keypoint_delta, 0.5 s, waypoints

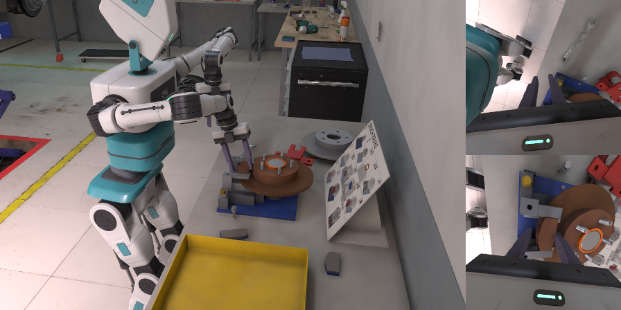R 35 799 1413, 27 96 -6, 94 -28 -18, 62. L -74 700 1595, 0 100 0, 94 0 33, 27. Base. Camera 909, 0 47 88, 100 0 0

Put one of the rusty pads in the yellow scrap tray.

R530489494432487515438532514 L500500500 B500500500
